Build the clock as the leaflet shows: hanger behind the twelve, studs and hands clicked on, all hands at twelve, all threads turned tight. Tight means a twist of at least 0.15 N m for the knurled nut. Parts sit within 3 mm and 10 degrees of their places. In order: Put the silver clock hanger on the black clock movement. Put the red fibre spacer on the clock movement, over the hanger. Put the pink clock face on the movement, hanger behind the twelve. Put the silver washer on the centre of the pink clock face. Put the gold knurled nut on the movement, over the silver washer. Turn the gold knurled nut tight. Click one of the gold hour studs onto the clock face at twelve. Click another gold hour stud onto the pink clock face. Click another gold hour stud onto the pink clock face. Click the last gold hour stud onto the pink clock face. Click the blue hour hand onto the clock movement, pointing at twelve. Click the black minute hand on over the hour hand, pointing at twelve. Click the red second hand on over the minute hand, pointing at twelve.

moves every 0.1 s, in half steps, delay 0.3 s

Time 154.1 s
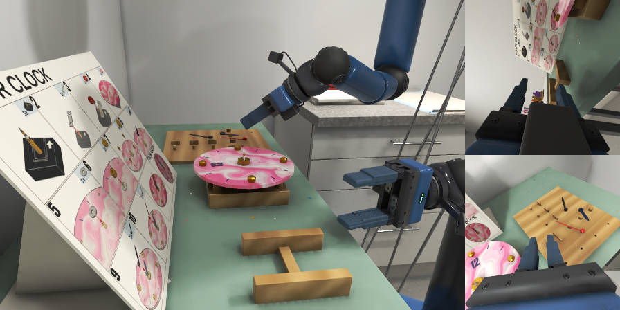C521 R508554442429562535545501590021e607533475 L543559355406500467500600500060e666518364

R473516586500558500500
R472518589500556500500
R473520586500550500500
R474524580500544500500
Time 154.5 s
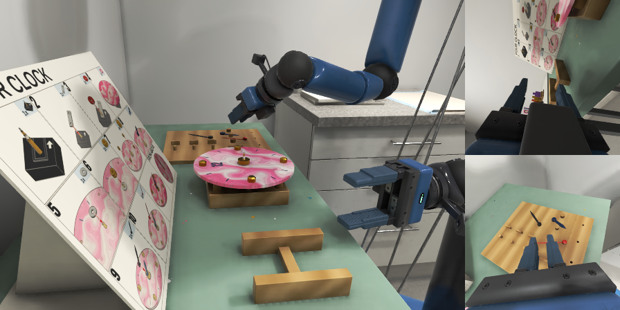C521 R502556461451561562579500561021e596531469 L543559355406500467500600500060e666518364

R479526564500534500500
R485526548500524500500
R491522529500512500500
R495518513500504500500
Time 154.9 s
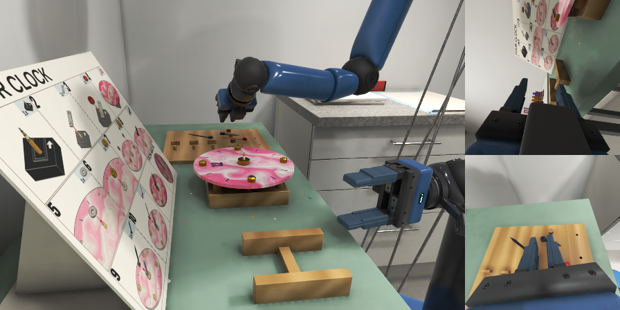C521 R496561480479562576596500526021e582527467 L543559355406500467500600500060e666518364

R498510504
hold
hold
hold
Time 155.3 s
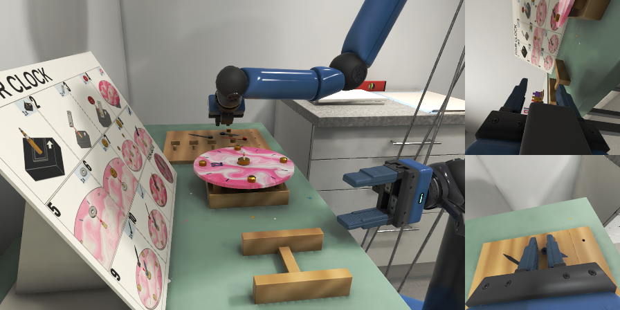C521 R493566488489562578599500514021e576525467 L543559355406500467500600500060e666518364

hold
R500512500
R500522500
R499522498
R499516498
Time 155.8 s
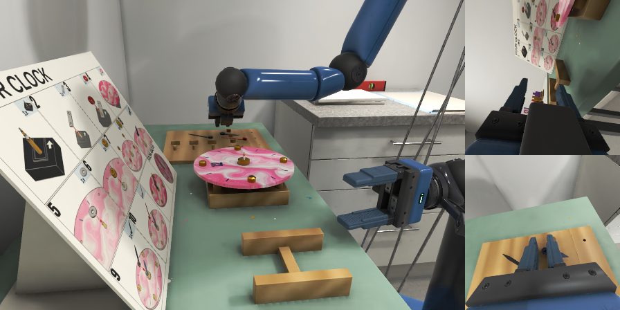C521 R493567488488562578599500515021e576525467 L543559355406500467500600500060e666518364

R500508500
hold
hold
R500500500500498500480
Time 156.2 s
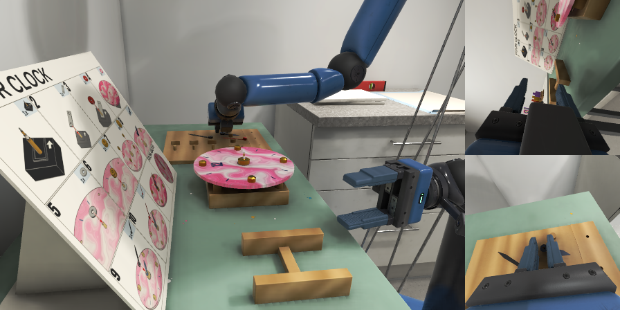C521 R493571488488562578599500515021e575525467 L543559355406500467500600500060e666518364

hold
R500500500500500500500
hold
hold
hold
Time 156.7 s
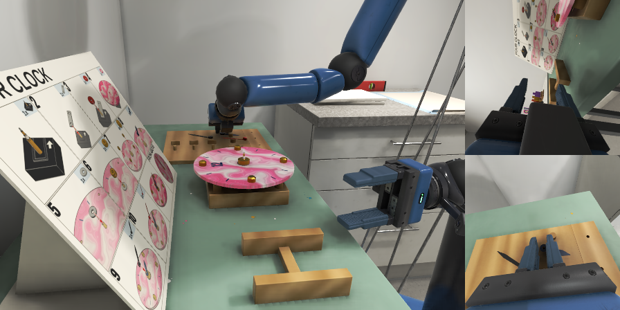C521 R493572488488562578599500516015e575525467 L543559355406500467500600500060e666518364

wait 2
R500482497496502505500
R500466493490504514500
R499460481479512532500
R500458466466522549500
R501462450454530553500
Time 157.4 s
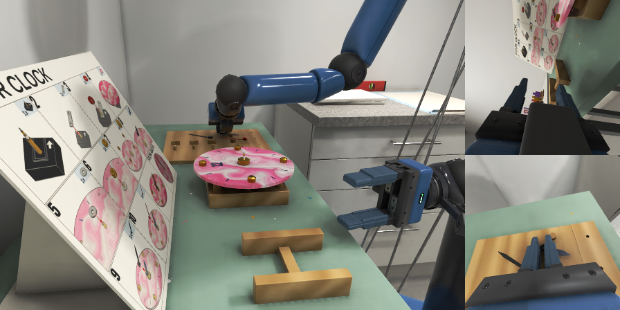C521 R493570487487562577599502515014e576525467 L543559355406500467500600500060e666518364

R501468440447534550500
R502476434444538545500
R501482433440542540500
R503486432437546533500
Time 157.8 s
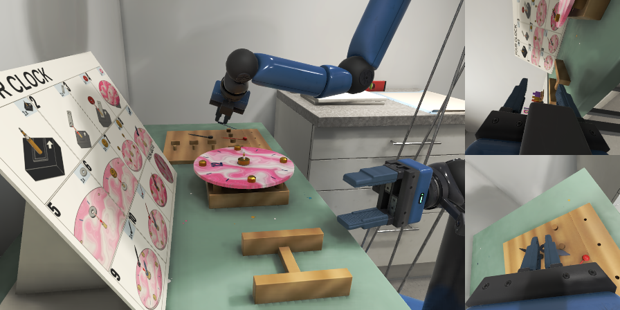C521 R493561480476574563594535495014e582527469 L543559355406500467500600500060e666518364

R504486433436550524500
R505488432434552515500
R505490432436554507500
R505492432437556498500
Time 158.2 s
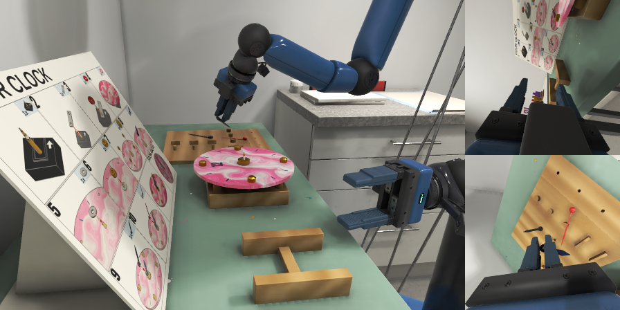C521 R494557465467588535571548448014e585529470 L543559355406500467500600500060e666518364

R507492434437556491500
R508492433440556484500
R510494431443556475500
R511494433446554465500
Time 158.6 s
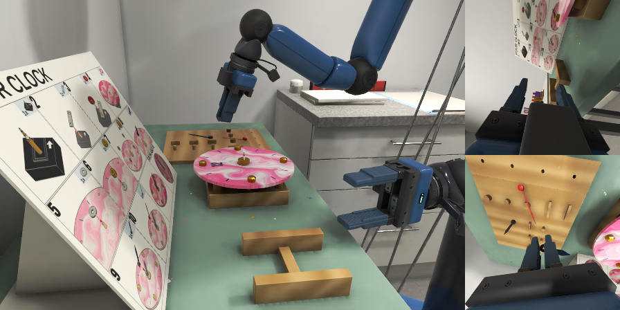C521 R495554450469595503537515408014e584528471 L543559355406500467500600500060e666518364

R513494432448552458500
R513494429454550449500
R513492429459548443500
R514494431465544437500
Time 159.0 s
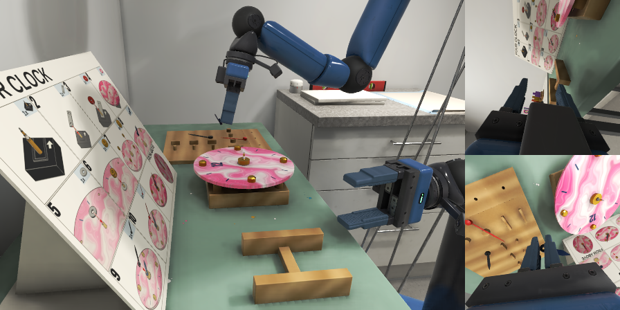C521 R497553435482594471494470405014e580527471 L543559355406500467500600500060e666518364

R516496430471540432500
R516496430478534432500
R515498432484526433500
R512500445491518443500
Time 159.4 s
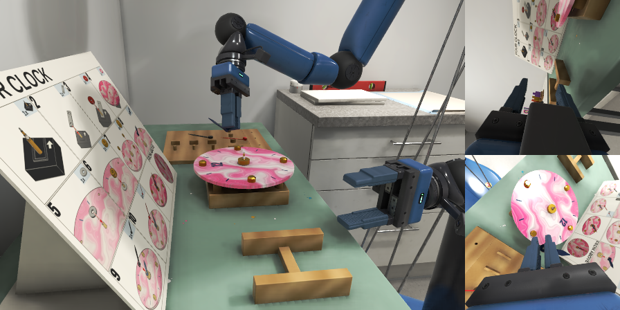C521 R501551419505584446445457428014e572524470 L543559355406500467500600500060e666518364

R510502456496512454500
R508506470501506467500
R506508484503502480500
R503504493501500492500
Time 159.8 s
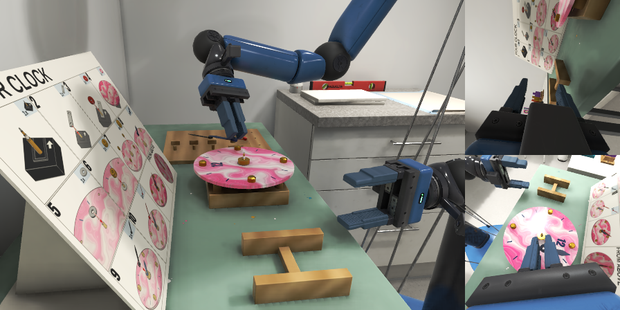C521 R504551405531567433417485447014e563518466 L543559355406500467500600500060e666518364

R500502497
hold
hold
hold
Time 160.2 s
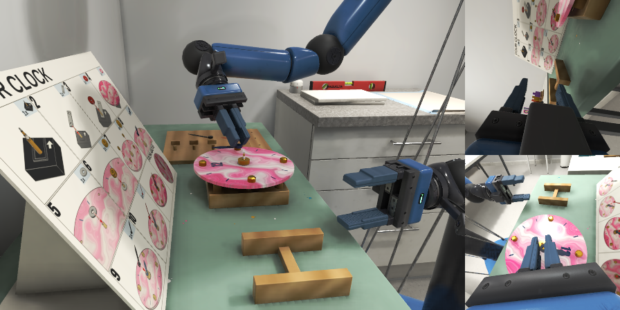C521 R505552400540562432414500449014e558514463 L543559355406500467500600500060e666518364

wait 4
R508500494
R515502487
R515508487
R512514489
